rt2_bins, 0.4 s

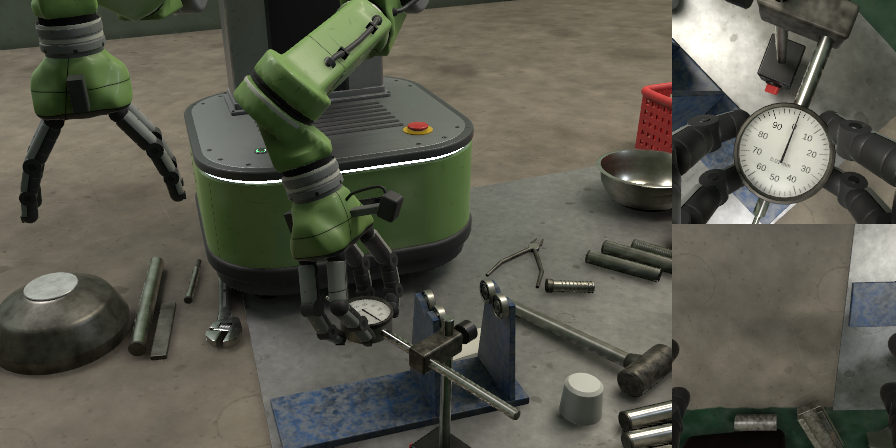R 446 -334 347, 0 0 -100, 0 100 0, 126, tips 18 -74 147, 18 74 147, -18 74 147, -18 -74 147. L 554 -87 205, 24 24 -94, 71 -71 0, 40, tips 19 28 146, 18 -28 146, -18 -27 146, -18 27 146. Camera 1178 -258 648, -87 20 -45, 25 97 -5

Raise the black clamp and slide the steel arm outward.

0 128 128 128 128 128 128 0 128 128 128 128 128 128 128 128 128 128 128 128 112 120 131 128 128 128 205 128 128 128 128 128 128 128 128 128 128 128 128
